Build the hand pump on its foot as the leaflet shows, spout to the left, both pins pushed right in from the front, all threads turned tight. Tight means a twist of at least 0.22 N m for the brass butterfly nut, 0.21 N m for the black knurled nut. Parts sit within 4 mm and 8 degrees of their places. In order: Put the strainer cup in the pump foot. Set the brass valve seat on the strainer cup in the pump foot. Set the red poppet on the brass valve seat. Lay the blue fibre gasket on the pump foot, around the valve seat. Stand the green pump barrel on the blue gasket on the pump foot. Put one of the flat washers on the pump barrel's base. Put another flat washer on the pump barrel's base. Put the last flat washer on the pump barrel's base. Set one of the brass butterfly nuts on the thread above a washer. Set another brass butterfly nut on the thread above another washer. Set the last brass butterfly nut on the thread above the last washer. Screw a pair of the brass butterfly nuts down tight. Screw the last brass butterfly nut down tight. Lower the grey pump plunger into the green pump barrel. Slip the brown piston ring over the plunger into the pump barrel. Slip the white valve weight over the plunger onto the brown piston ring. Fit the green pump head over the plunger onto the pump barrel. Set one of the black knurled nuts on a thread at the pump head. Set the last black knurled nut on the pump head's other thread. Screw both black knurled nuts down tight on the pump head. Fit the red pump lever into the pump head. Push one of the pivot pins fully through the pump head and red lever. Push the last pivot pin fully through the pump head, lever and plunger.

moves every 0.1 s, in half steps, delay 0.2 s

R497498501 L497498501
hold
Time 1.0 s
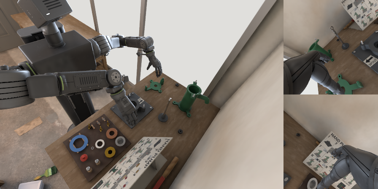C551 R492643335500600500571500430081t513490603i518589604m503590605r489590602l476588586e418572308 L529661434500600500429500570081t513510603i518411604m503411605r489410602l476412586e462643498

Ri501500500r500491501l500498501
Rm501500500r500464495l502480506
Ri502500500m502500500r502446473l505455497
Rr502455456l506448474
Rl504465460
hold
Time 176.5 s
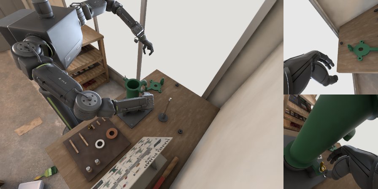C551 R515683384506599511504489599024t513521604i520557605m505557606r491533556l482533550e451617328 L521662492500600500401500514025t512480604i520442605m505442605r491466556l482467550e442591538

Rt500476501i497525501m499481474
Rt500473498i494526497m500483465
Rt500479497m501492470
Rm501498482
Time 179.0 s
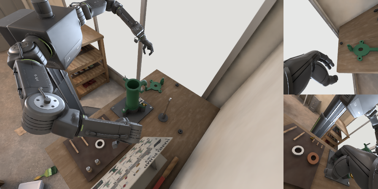C551 R480670326502600506444496583011t513522604i513555605m505537562r491533555l482533550e430591302 L521662492500600500401500514025t512480604i520442605m505442605r491466556l482467550e442590538

R372550530496464500500
R380554548496464500500
R388558567497466501500e474530492
R396560576497468501500e488542497
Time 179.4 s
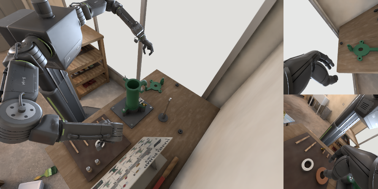C551 R460675325501600504430498571014t512521604i513557605m505537563r491533555l482533550e418591296 L521662492500600500401500514025t512480604i520442605m505442605r491466556l482467550e442590538

R402560582497470501500e497546501
R406562582497470501500e511554509
R423566569498476499500e518556513
R444568549500482500500e522552515
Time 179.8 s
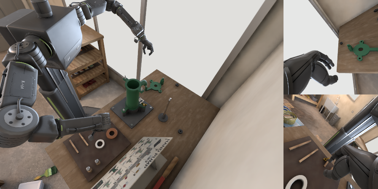C551 R442685336500600501417499556014t512520604i513557605m505537563r491533555l482533550e415597294 L521662492500600500401500514025t512480604i520442605m505442605r491466556l482467550e442590538

R468552528e515542513
Re509522508
hold
hold
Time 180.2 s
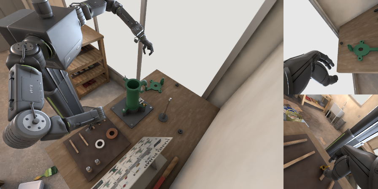C551 R430698347500600500410500544014t512520604i513557605m505537563r491533555l482533550e418605297 L521662492500600500401500514025t512480604i520442605m505442605r491466556l482467550e442591538

hold
hold
R498516499498498499500
R499530502
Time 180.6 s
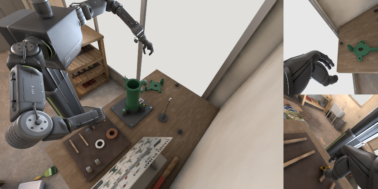C551 R429699348500600500410500544014t512520604i513557605m505537563r491533555l482533550e418606297 L521662492500600500401500514025t512480604i520442605m505442605r491466556l482467550e442591538

R499540502e507532511
R499536502500498500500
R498524499
R498512499
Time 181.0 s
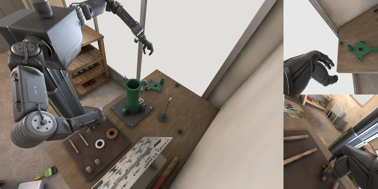C551 R430704348500600499410500543014t512520604i513557605m505537563r491533555l482533550e420609298 L521662492500600500401500514025t512480604i520442605m505442605r491466556l482467550e442591538

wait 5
R499500502
hold
hold
hold
